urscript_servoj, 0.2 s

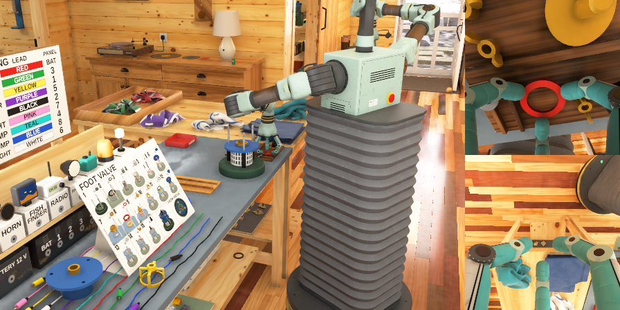R joints -8 116 15 98 -100 112 67, 372 -501 1170, 0 0 -100, 0 100 0, 30, tips 0 -23 146, 20 12 147, -20 12 147. L joints 67 24 -93 97 -142 97 4, 458 81 791, 0 0 -100, 74 -67 0, 47, tips 0 32 134, 27 -16 133, -27 -16 134. Torso joints 396. Base. Camera -1099 1510 1601, 73 -58 -36, -62 -78 -1
servoj([-0.1379, 2.0319, 0.2676, 1.7121, -1.7454, 1.9631, 1.1750]) # right
rq_move(201) # right
set_thumb([0.000, -0.023, 0.146]) # right
set_index([0.020, 0.012, 0.147]) # right
set_middle([-0.020, 0.012, 0.147]) # right
servoj([1.1731, 0.4216, -1.6215, 1.6923, -2.4750, 1.6884, 0.0667]) # left
rq_move(171) # left
set_thumb([0.000, 0.032, 0.134]) # left
set_index([0.027, -0.016, 0.133]) # left
set_middle([-0.027, -0.016, 0.134]) # left
set_torso([0.396])
set_base([0.000, 0.000, 0.0000])

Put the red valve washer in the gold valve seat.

servoj([-0.1364, 2.0317, 0.2669, 1.7127, -1.7458, 1.9637, 1.1749]) # right
set_index([0.019, 0.011, 0.147]) # right
set_middle([-0.019, 0.011, 0.147]) # right
servoj([1.2095, 0.4308, -1.6157, 1.7277, -2.4571, 1.7210, 0.0700]) # left
rq_move(198) # left
set_thumb([0.000, 0.029, 0.133]) # left
set_index([0.023, -0.013, 0.132]) # left
set_middle([-0.024, -0.014, 0.132]) # left
set_base([0.000, 0.000, -0.0001])
